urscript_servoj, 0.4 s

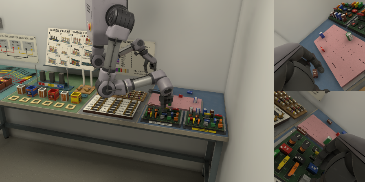R joints -20 3 121 36 -80 -58, 309 -184 83, 2 3 -100, 50 86 3, 26, tips 14 26 125, 22 67 125, 5 67 125, -11 40 66, -27 38 59. L joints -13 1 128 21 -83 -31, 369 214 157, 0 1 -100, -82 57 0, 21, tips 15 -22 124, 23 -71 126, 5 -43 74, -11 -40 66, -27 -37 59. Torso joints 608. Base. Camera -283 -1472 844, 28 86 -42, 95 -30 3
servoj([-0.3507, 0.0519, 2.1072, 0.6209, -1.3908, -1.0175]) # right
rq_move(186) # right
set_thumb([0.014, 0.026, 0.125]) # right
set_index([0.022, 0.067, 0.125]) # right
set_middle([0.005, 0.067, 0.125]) # right
set_ring([-0.011, 0.040, 0.066]) # right
set_little([-0.027, 0.038, 0.059]) # right
servoj([-0.2354, 0.0163, 2.2315, 0.3584, -1.4479, -0.5453]) # left
rq_move(200) # left
set_thumb([0.015, -0.022, 0.124]) # left
set_index([0.023, -0.071, 0.126]) # left
set_middle([0.005, -0.043, 0.074]) # left
set_ring([-0.011, -0.040, 0.066]) # left
set_little([-0.027, -0.037, 0.059]) # left
set_torso([0.608])
set_base([0.000, 0.000, 0.0000])

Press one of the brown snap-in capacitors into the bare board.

servoj([-0.3483, 0.0589, 2.1964, 0.6204, -1.4653, -0.9591]) # right
set_thumb([0.014, 0.026, 0.124]) # right
set_index([0.023, 0.067, 0.125]) # right
set_middle([0.005, 0.068, 0.125]) # right
set_little([-0.027, 0.038, 0.060]) # right
set_index([0.022, -0.071, 0.126]) # left
set_base([0.000, 0.000, -0.0001])
